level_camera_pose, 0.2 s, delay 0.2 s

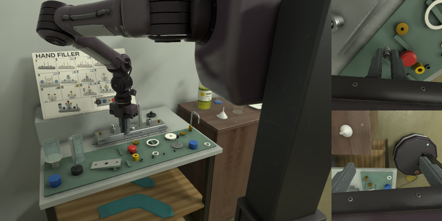R 427 169 1003, 0 100 -1, 54 -1 -84, 110. L -171 443 838, 0 100 0, 91 1 -42, 13. Camera 531, 0 39 92, 100 -1 0
R607542501500600499554499416110 L457611460500600500591501458013

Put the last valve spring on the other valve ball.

L473606477500600500591500458010
